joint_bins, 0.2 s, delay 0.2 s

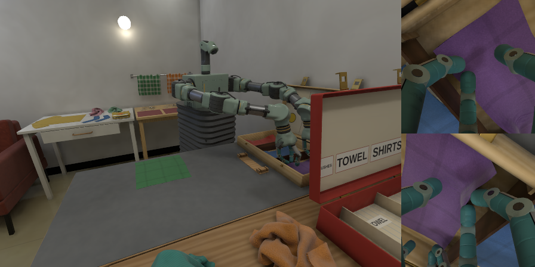R joints 84 0 -96 46 -117 77 39, 681 23 49, 24 15 -96, -94 26 -20, 26, tips 0 -39 147, 11 6 147, -11 6 147. L joints 88 12 -107 43 -117 82 -3, 717 181 50, 24 13 -96, 94 -25 21, 26, tips 0 40 146, 10 -6 147, -10 -6 147. Torso joints 292. Base. Camera 1101 -750 484, -79 51 -34, 55 83 -3

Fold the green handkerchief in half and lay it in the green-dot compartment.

129 128 128 128 128 129 127 46 128 128 128 128 128 128 128 128 128 129 129 128 130 128 129 129 46 128 128 128 128 128 128 128 128 128 128 128 128 128
